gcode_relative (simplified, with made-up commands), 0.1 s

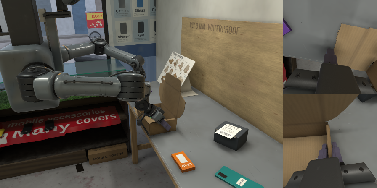R 604 -114 36, 63 -6 -77, 8 -99 14, 16. L 560 269 25, 0 -1 -100, 6 -100 1, 0. Base. Camera 207 -1049 637, 25 89 -37, 96 -28 -3

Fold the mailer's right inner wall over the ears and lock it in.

T1 G91 G1 X0.0 Y-1.5 Z0.0 A0.0 B0.0 C0.0 S8.5
T2 G91 G1 X0.0 Y0.0 Z0.0 A0.0 B0.0 C0.0 S0.1
